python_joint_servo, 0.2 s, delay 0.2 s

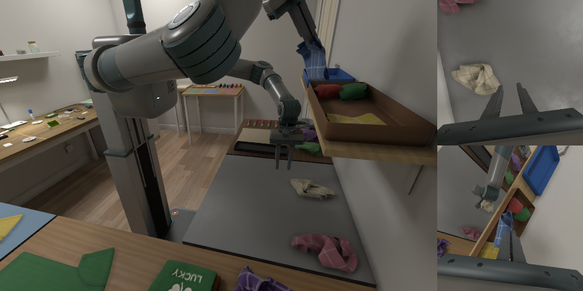R joints 97 28 -57 103 -102 100 -46, 663 -78 1349, 51 27 -82, 73 37 57, 3. L joints 77 17 -100 85 -101 76 -15, 622 41 862, 0 0 -100, -100 -9 0, 38. Torso joints 792. Camera 591 -769 1377, -27 85 -46, 96 28 -5
right.servo_j([1.689, 0.489, -0.994, 1.806, -1.779, 1.739, -0.794])
right.gripper.move(0.003)
left.servo_j([1.351, 0.303, -1.737, 1.485, -1.767, 1.323, -0.257])
left.gripper.move(0.038)
torso.move(0.792)

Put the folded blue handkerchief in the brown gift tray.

right.servo_j([1.847, 0.423, -1.177, 1.622, -1.744, 1.756, -0.634])
right.gripper.move(0.002)
left.servo_j([1.350, 0.303, -1.737, 1.484, -1.767, 1.322, -0.258])
